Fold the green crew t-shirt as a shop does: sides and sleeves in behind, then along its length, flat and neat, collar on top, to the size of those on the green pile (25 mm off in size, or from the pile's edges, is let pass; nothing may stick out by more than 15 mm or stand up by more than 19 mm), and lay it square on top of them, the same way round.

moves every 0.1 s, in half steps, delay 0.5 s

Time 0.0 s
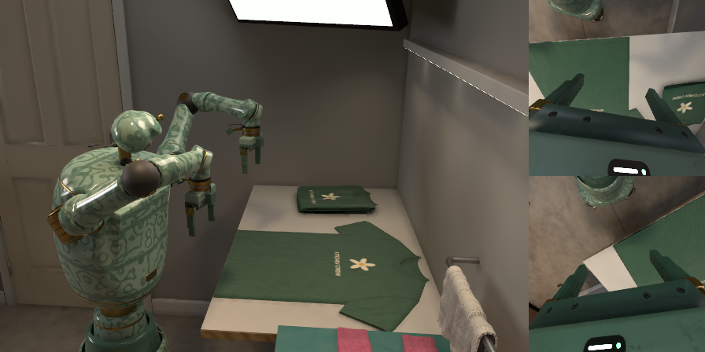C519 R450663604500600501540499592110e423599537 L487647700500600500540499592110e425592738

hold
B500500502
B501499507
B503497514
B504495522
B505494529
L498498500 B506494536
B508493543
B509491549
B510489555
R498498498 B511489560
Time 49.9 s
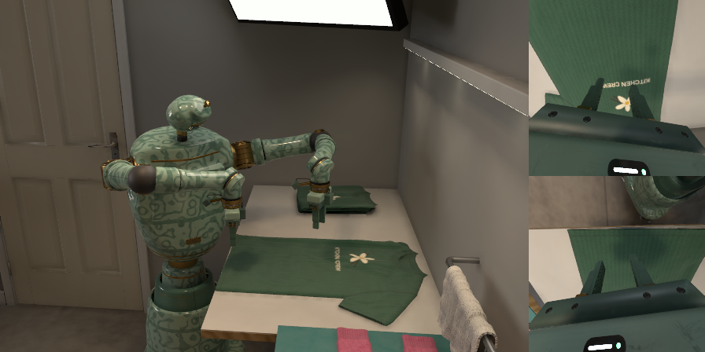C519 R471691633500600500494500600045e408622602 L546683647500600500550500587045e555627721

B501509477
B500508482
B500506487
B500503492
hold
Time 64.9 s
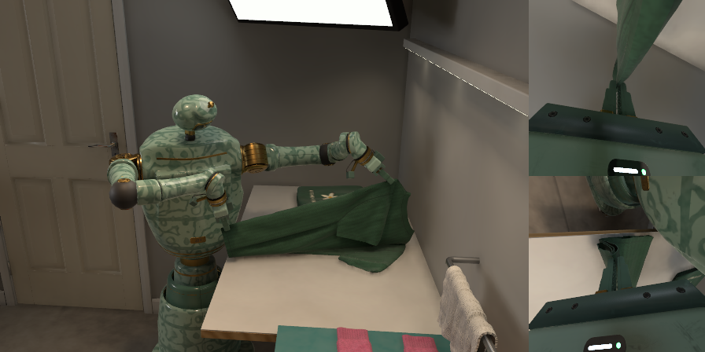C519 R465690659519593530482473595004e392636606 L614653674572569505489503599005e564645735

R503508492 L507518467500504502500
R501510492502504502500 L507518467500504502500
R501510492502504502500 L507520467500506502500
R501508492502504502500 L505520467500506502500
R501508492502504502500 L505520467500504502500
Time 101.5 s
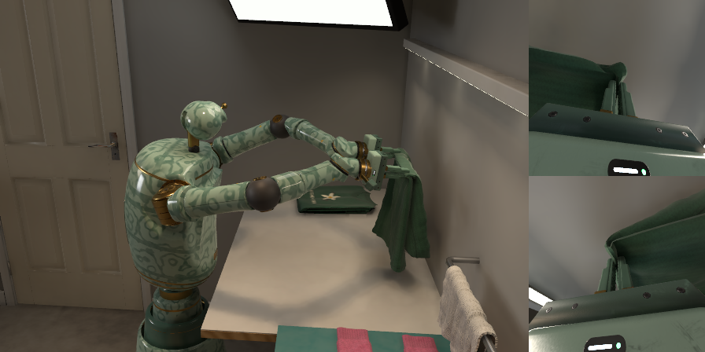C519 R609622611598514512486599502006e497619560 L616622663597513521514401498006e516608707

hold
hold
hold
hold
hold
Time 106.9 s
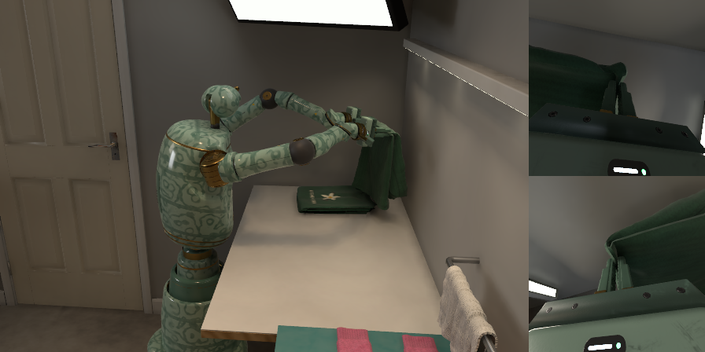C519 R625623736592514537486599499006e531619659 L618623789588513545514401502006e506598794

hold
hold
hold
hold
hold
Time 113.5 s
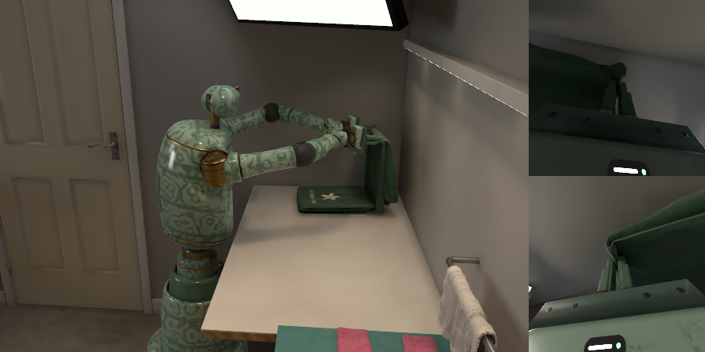C519 R623637759597511524488599500006e534629683 L624637812594511532511401500006e508620826

hold
hold
Le499478488
Le496462480
Le495460474
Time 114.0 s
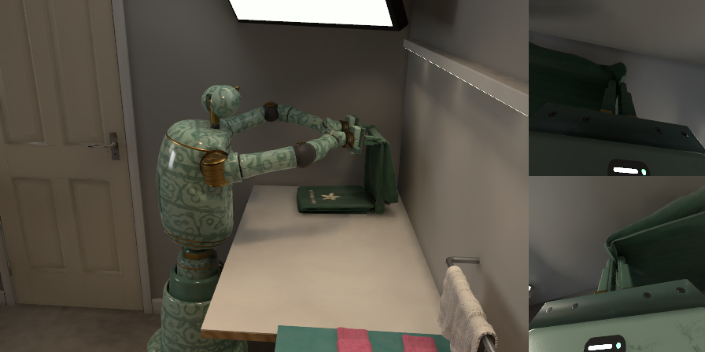C519 R622637759596512524488599500006e534629683 L623637812594511532512401500006e508620827

Le495462472
Le495462468
L498498500e495466468
L498496500
hold
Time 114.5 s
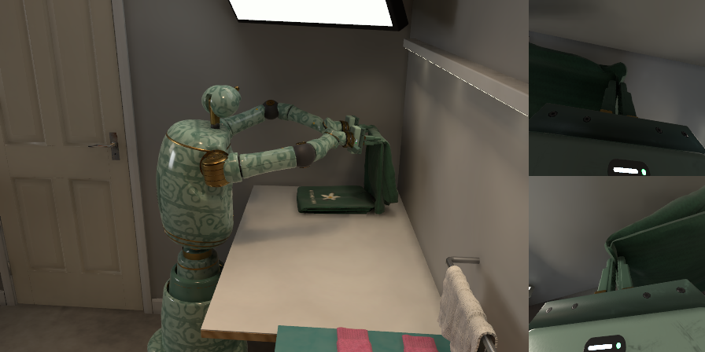C519 R622637759596512524488599500006e534629683 L623637812594511531512401499006e508616824

hold
R498498500
hold
hold
hold
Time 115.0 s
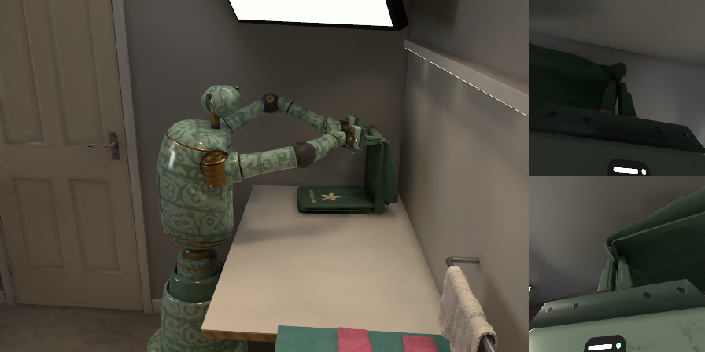C519 R622637759596512524488599500006e534629683 L623637812594511531512401500006e507607817

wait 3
R490500499500500502500 L492500501
R482504500 L484504502500500502500e492498517
R476506500500500502500 L476506500e491504529
R472508501500500502500 L472508501500500504500e488508537
R470508501500500504500e499494490 L470510501e487510535
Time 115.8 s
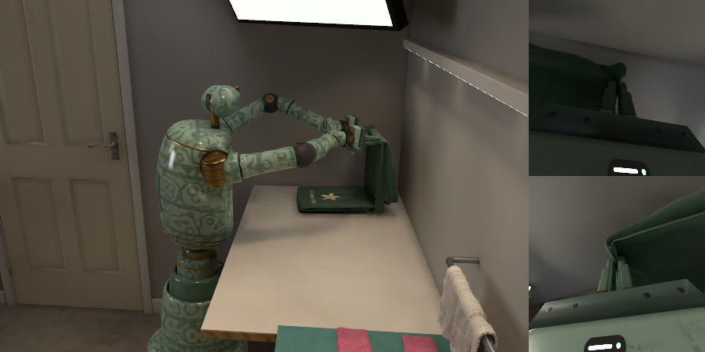C519 R622637759596512524488599500006e534629683 L623637812594511532512401500006e507608817

R470510501500500504500 L470510501500498504500e489514535
R470508501500500504500 L470508501e487514535
R470510501 L472512501498500504500e491518533
R472510501500500504500 L474512501498500504500e491516529
R474518499500500504500 L474518501500500504500e493526531
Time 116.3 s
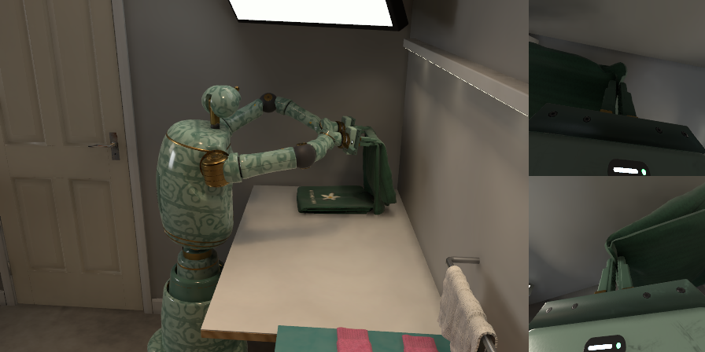C519 R617639759596514524486599500006e534629681 L618639812594514532515401499006e505608823

R476518498500502504500 L476518498500500504500e491524529
R476518500500502504500 L476518500500500504500e492518523
R474518503500500504500 L476518500500500504500e490506517
R476516500500500504500 L476516500
R474518501500500504500 L474518501500500504500
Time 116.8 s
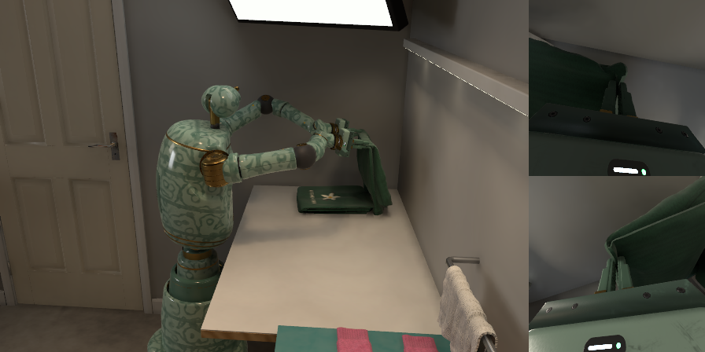C519 R609643759595518524482598501006e534630678 L610643812593518532519402500006e502613833

R476518500500500504500 L476520500
R480514500500500504500 L480514502500500504500
R486510499 L486510501
L490504503
R496500502
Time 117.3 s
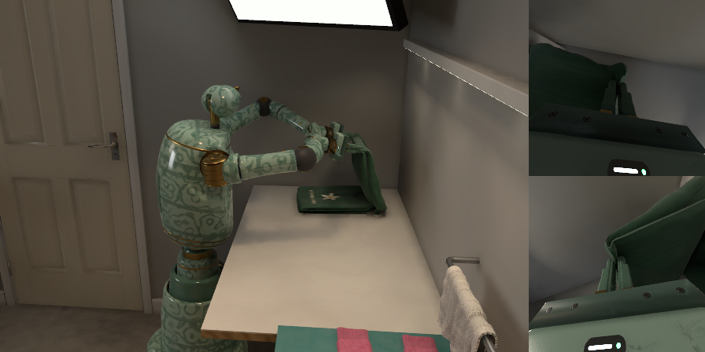C519 R602648760595521523478598501006e535632676 L604648812592521532522402499006e500616838

hold
hold
hold
R496498504
R497498508
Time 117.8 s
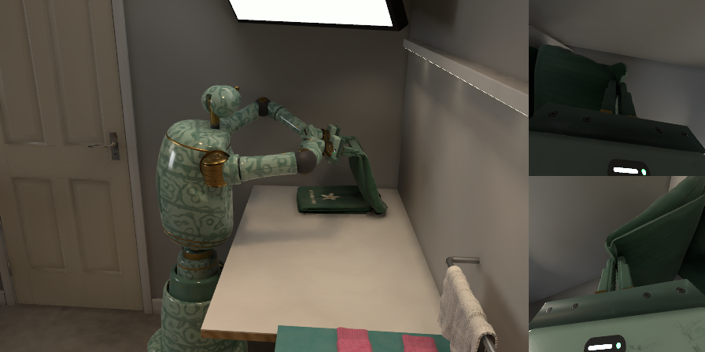C519 R600651759594523523476597501006e535633676 L601651812592522532524403499006e499616840

R497498510
hold
hold
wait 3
L499498506
hold
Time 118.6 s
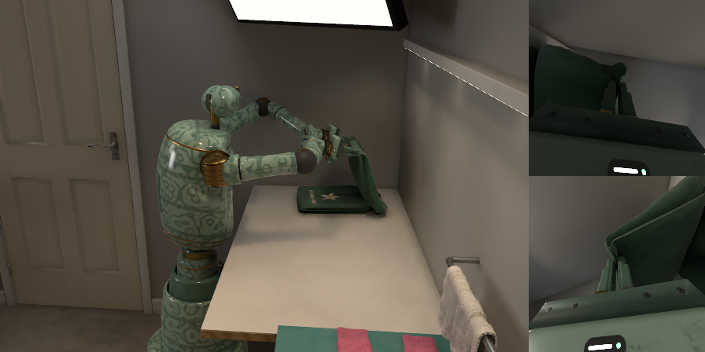C519 R600651760594523523476597501006e535633677 L601651812592522532524403499006e499616840

R498498504 L501498506 B499499501
R500498502 L505500506 B499497503
R502498502498502500500 L506500503500502500500 B498496504
R506498497 L508498497 B497495505
R506498497500502500500 L510496495500502500500 B496494506
R506498495502504500500 L512496495500504500500 B496492507
R508500497 L516498494 B496491508
R512500497500504500500 L518498496500504500500 B495490509
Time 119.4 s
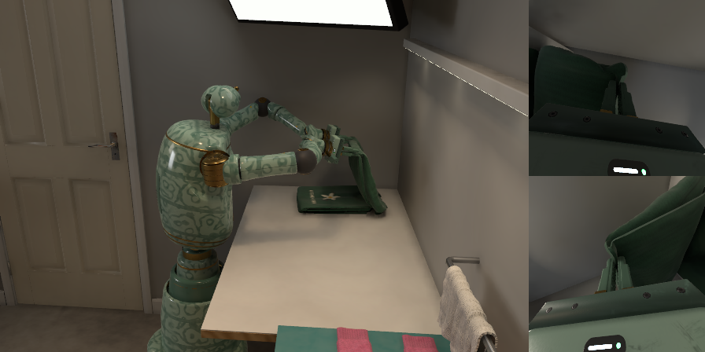C519 R599651761594523524476597501006e535633677 L601651813592523533524403499006e498617839

R512498495500504500500 L520498496500504500500 B495490510
R510496495500504500500 L518498494500504500500 B494489511
R514498495500506500500 L522498494500506500500 B494488512
R514500495500506500500 L523498494500506500500 B493487513
R514498495500506500500e499496508 L523496494500506498500 B493487513
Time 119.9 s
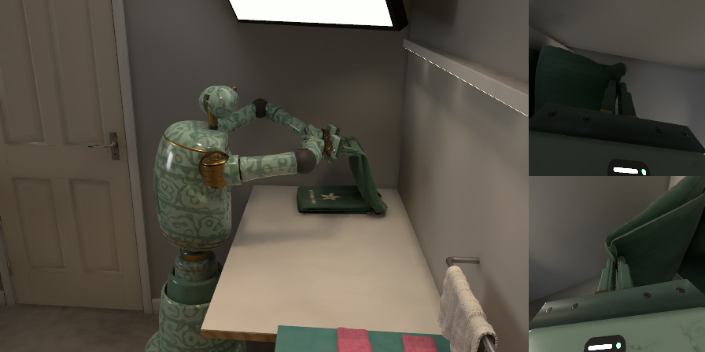C519 R600651761594523523476597501006e535634677 L601651813592523532524403499006e495617835

R514498497500504500500e499494508 L523498494500506498500e511500485 B493486514
R516498494500506500500e497494508 L525498493500506500500 B493485515
R517498492500506500500e497498508 L527496493500506500500 B492485515
R517498492500506500500 L527498491500506500500 B492485515
R516498496500506498500 L525500493500506500500 B492485515
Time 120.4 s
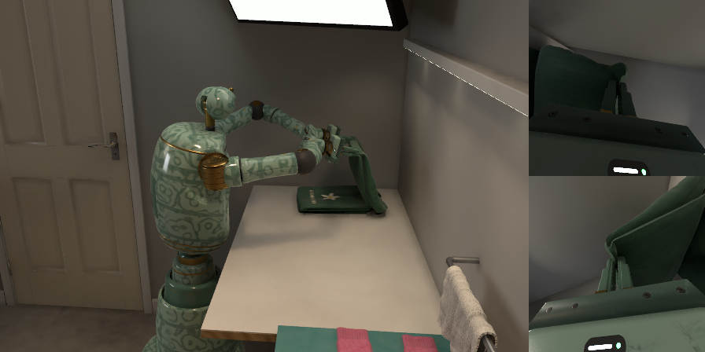C519 R600651760594524523476597501006e534634677 L601651813592523532524403499006e490619828

R516498496500506500500 L527500493500506500500 B492485515
R518500494500506500500 L528498495500506500500 B492485515
R515496492500506500500 L525496493500506500500 B492485515
R516498494500506500500 L525498493500506500500 B492485515
R516498494500506500500 L525498493500506500500 B492485515
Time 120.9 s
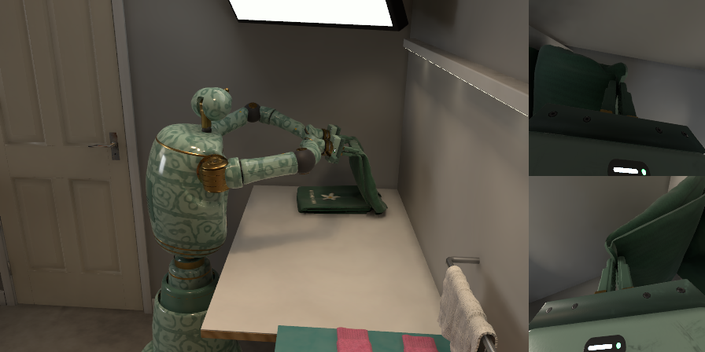C519 R600651760594523523476597501006e533633677 L602651812592523532524403499006e486619819

R516498494500506500500 L525496493500506500500 B493486514
R514498495502506498500 L523498494500506500500 B493487514
R514498495 L522498494500506500500 B493487513
R512498497500504500500 L520498494 B494488512
R512496495500506500500 L520496494500504498500 B494489511
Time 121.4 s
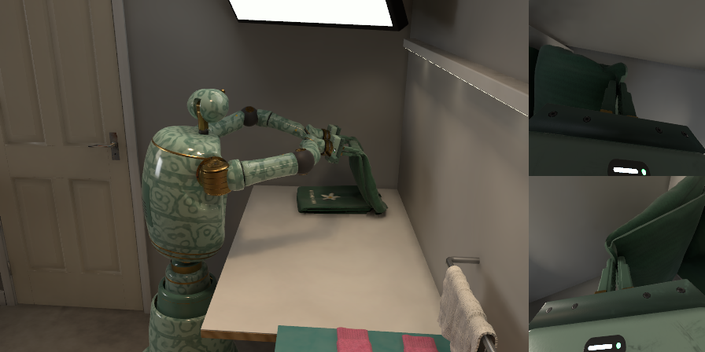C519 R600651760594524523475597500006e532634677 L601651812592523532524403500006e482622809

R510498497500504500500 L520498496500504498500 B495490510
R510498497500504500500 L516498498500504500500 B495491510
R510498495 L514498495500504500500 B496492509
R506498497500502500500 L512498497 B496492507
R506498497500502500500 L510496497500502500500 B497493506
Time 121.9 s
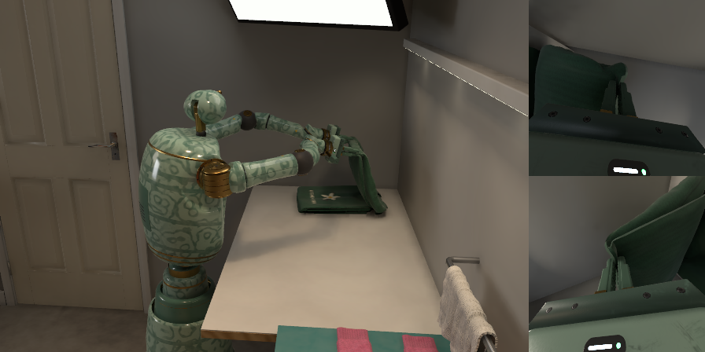C519 R600651760594523524476597501006e532634677 L601651812592523532524403500006e480624801

R506498497500502500500 L508498497 B497495505
L506498499500502500500 B498497504
R498498500 B499498502
L500498500
hold
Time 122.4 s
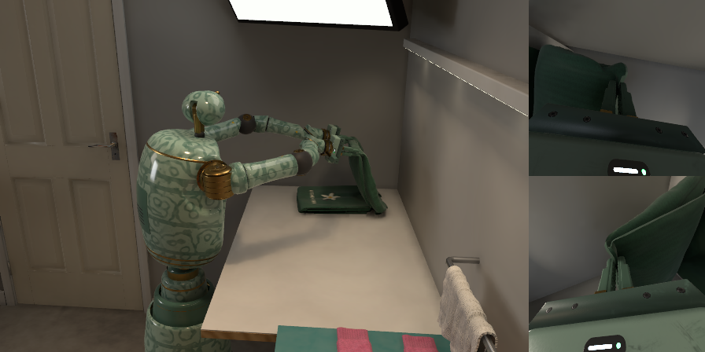C519 R600651760594524524476597501006e531635677 L601651812592523532524403500006e480626792

L500498498
R498498500
hold
hold
hold
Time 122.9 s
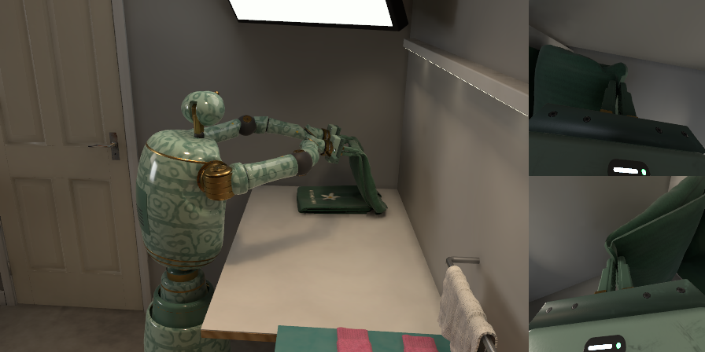C519 R600651760594524524476597500006e531635677 L602651812592523532524403500006e480627790

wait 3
R492504499500500502500 L492506499500500502500
R484510498 L484512500
R476518498500500504500 L476516500500500504500e479506534
R474522499501500506500 L472520499501500506500e475506537
R472524499501500506500 L470524499501500506500e479498530
R472522497501502506500 L470522499501500506500
R472524497501502506500 L470522499501502506500
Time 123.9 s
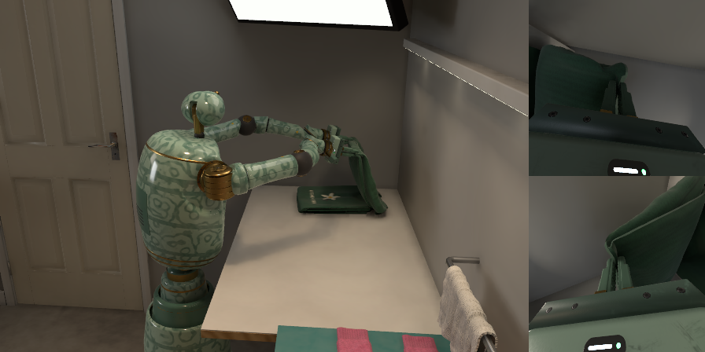C519 R598652760594524524475597501006e531635676 L600653812592524532525403500006e479627791

R472524497499500506500 L470524501501500506500
R472524499501500506500 L470526501501500506500
R472524497501500506500 L470524499499500506500
R470524499501500506500 L470524501499500506500
R470524499501500506500 L472524501501500506500
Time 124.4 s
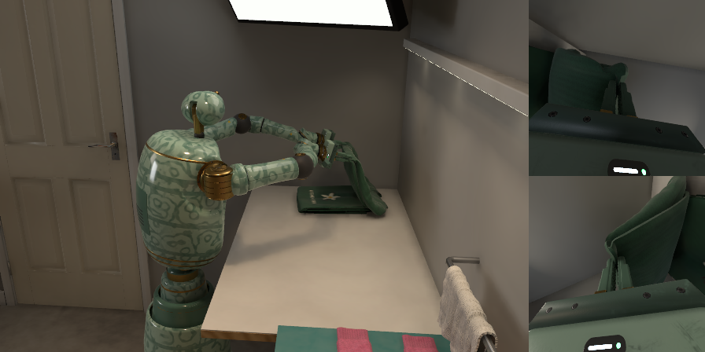C519 R591659760593529524470595501006e532638675 L593659812590529532530405499006e473626800

R472524501501500506500 L472526501501500506500
R474526499499502506500 L472526501501500506500
R472526501499500506500e498508504 L472526499501500506500
R472524501501500506500e498506502 L472526501501500506490
R472524499501500506500 L472524501501500506500
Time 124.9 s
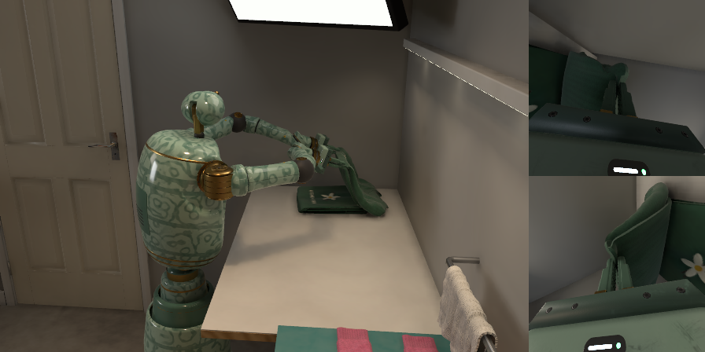C519 R584666760591534524464593501006e532642674 L585666812589533532535407499006e468627805

R472526499501500506500 L472524499499500506500
R472526499501500506500 L472526499499500506500
R472524499501500506500 L474526501501500506500
R472524501501500506500 L474526501501500506500
R472526501499500506500 L472524499501500506500
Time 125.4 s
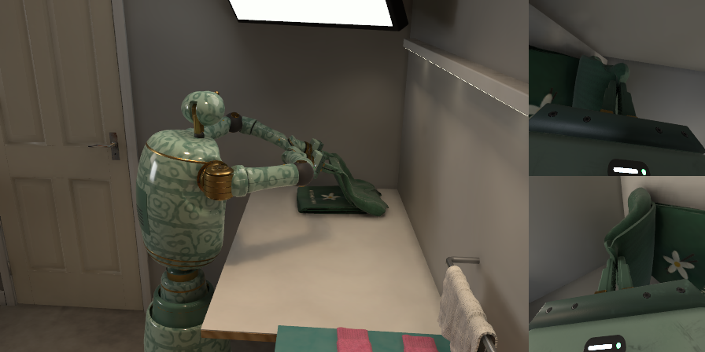C519 R577673760589539524459591501006e532645675 L578673813587538532540409499005e464628809

R472526499499500506500 L472524501501500508500
R474526499501500508500 L472526501501500508500e491496507
R474528499501502508500 L474526501499500508500e491498507
R474526499501502508500 L474526501499500506500e491500507
R472524501501500508500 L472526501501500508500e491502507
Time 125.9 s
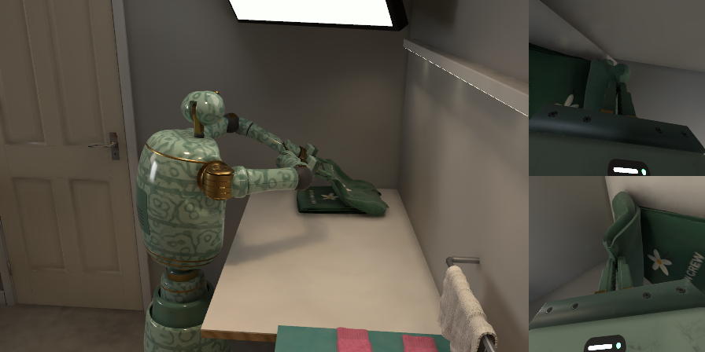C519 R569680760587544524454589501006e531649676 L571680813585543532545411499005e460629813

R472526499501500508500 L472526499501500508500e487514511
R474526499501500506500 L474528499501500508500e485522514
R474526501501500506500 L474528501501500506500
R472528501499500508500e496508502 L474526501501500506500
R472526499499500508500 L472524499499500508500
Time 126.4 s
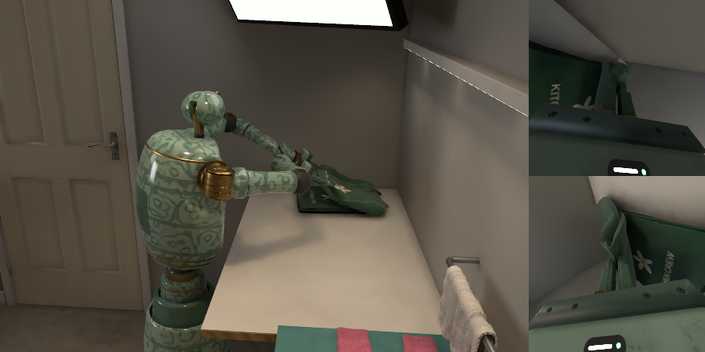C519 R563687760583550524448586502006e530653676 L564687813582548532551414499005e457629815

R474526499501500506500 L472526499499500508500
R474526499501500508500 L474526501501500508500
R472526501501500508500 L474528501501500508500
R472524501501500506500 L472526499501500506500
R472526501501500506500 L472526499501500506500
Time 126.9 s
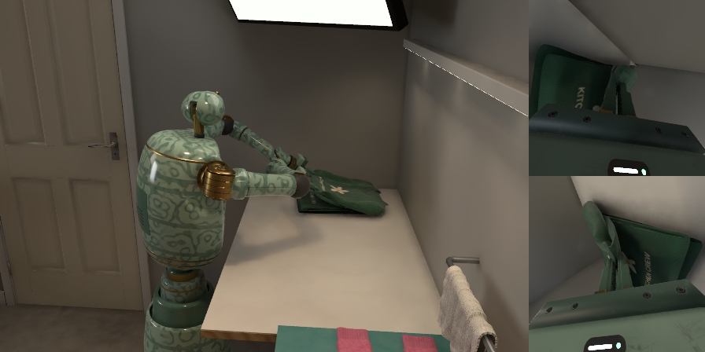C519 R556694760580555524443582501006e529656677 L558694813579553532556417498005e454633817

R474526501501500508500 L474524501501500506500
R478520500 L478520500501500506500e489516507
R484514498498500504500 L484514500e489520507
R490508499 L492508501500500502500e492514505
hold
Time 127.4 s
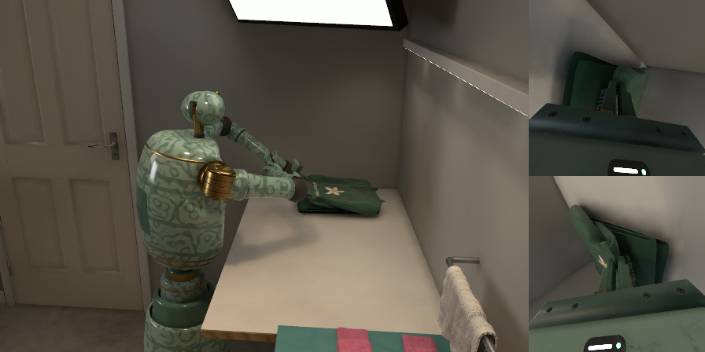C519 R549702760577560524438579502006e527661678 L550702813575558532562421498005e451635820

hold
L498498498
hold
hold
R500498496
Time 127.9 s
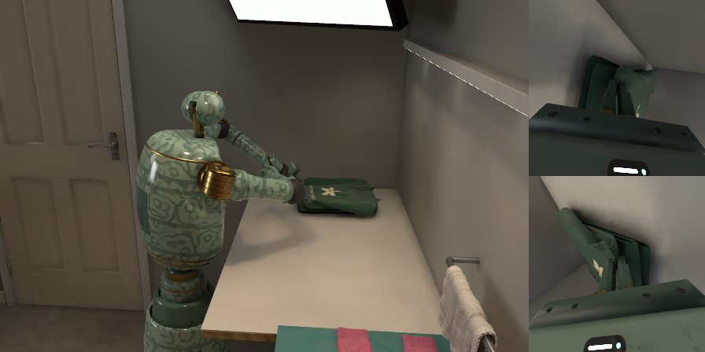C519 R545706760575562523436577501006e526663679 L547706813573560532564423498005e449638821

R501498494 L500500500
hold
hold
hold
hold
hold
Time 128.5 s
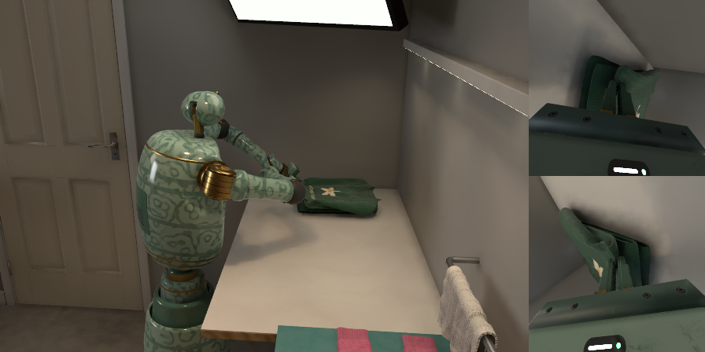C519 R545706760575562523436577501006e526663678 L547706813573560532564423498005e449638821

R500496498 L498496500
R502478498500500502500 L500478498500500502500
R504456498 L502456498
R504434498500500504500e514464495 L506434497500498504500
R506422497500500504500e514456497 L506422497501498506500
R506414497500500504500e512454497 L506414497501500506500
R506416497500500504500e510456497 L504414500500500504500
R504414498501500506500 L504414500500500504500
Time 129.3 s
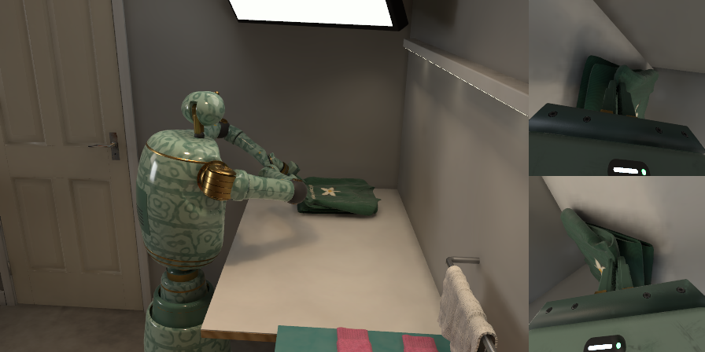C519 R546703760574563524435576502006e527663678 L547703813573561532565424498005e449637821

R502414498 L504414500501500506500
R502414500500502504500 L502414500501500506500
R502414500500502504500 L502414502501498506500
R502414500501500506500 L502412502501498506500e494454484
R504416498501500506500 L504412500e498456482
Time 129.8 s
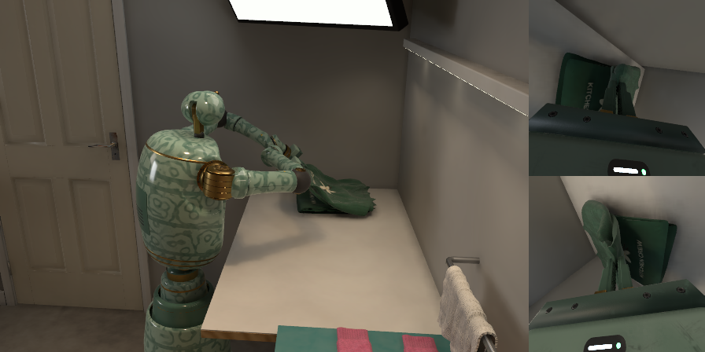C519 R548680759571566524432573502006e530650677 L549680812570564532568427498005e447622820

R502414498500500504500 L502414498500500504500e494458482
R500414500500500504500 L500416500500500504500e496462482
R500414500 L498414500500500504500
R500414500500500504500 L498412500500500504500
R500414498 L500414500500498504500
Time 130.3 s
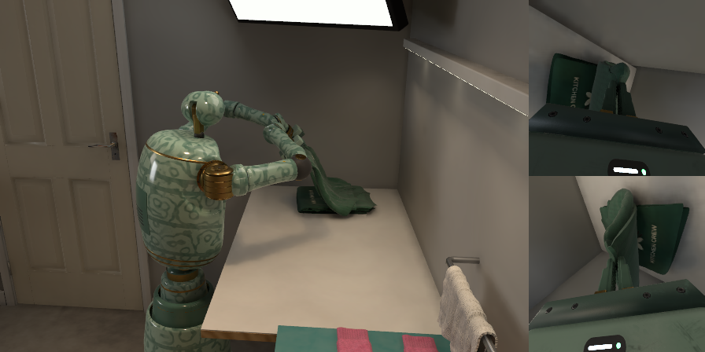C519 R549657759568569524428570502006e530637678 L550657812567567532571430498005e445610816

R500414498500500504500 L500414500500498504500
R498416498500500504500 L500414498500500504500
R498416498500502504500 L498418498500500504500
R498430500 L498430500e509470473
R498450500500500502500 L500448500502500502500
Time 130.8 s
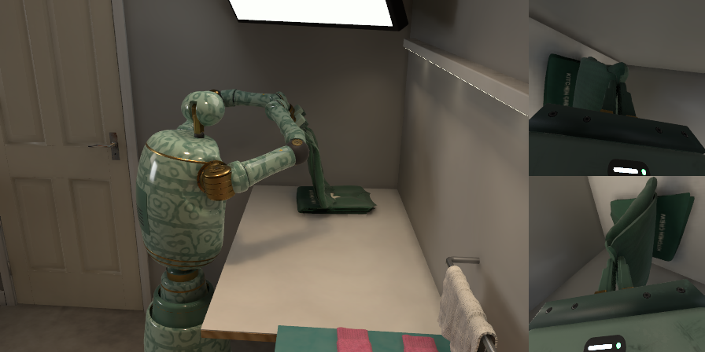C519 R549637759565572524426567502006e528626680 L550637812564569532574433498005e444602812

R500474498 L500472500
hold
hold
R498498500
hold
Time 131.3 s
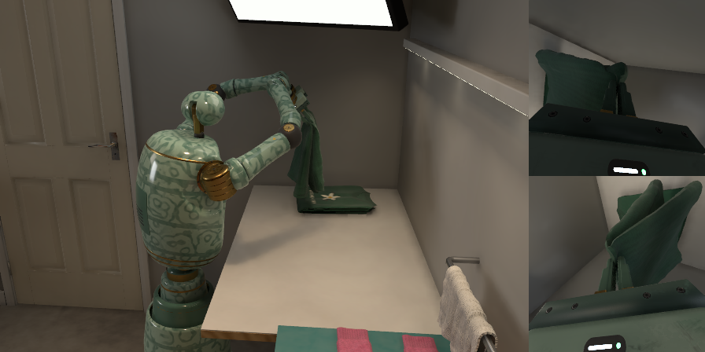C519 R548616759563574524423564502006e521611683 L550616812562572532576435498005e447594805

hold
hold
hold
hold
hold
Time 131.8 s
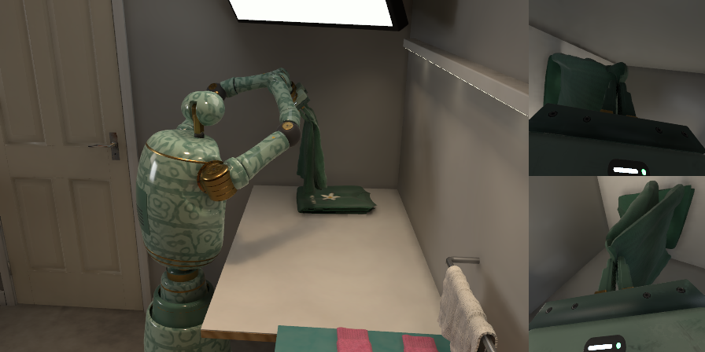C519 R549615759563574524423564502006e520610683 L550615812562572533576435497005e447593805

hold
hold
hold
hold
hold
